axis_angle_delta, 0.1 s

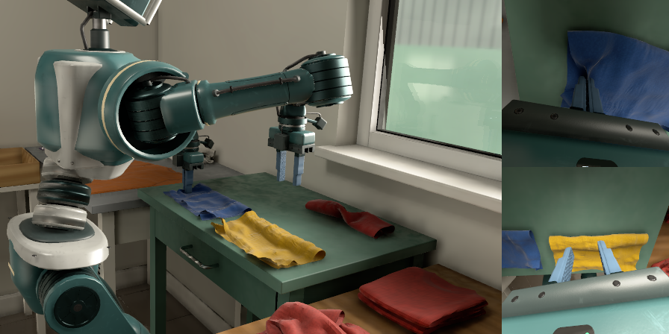R 446 -129 960, 0 0 -100, 18 -98 0, 42. L 381 277 834, 0 1 -100, 1 -100 -1, 2. Base. Camera -340 -1106 1291, 55 80 -24, 83 -56 4

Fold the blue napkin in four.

right position: 0.0 0.0 0.0
left position: -0.1 0.2 -0.1; rotation: 0.06 0.93 0.37 0.1; gripper: 1.2
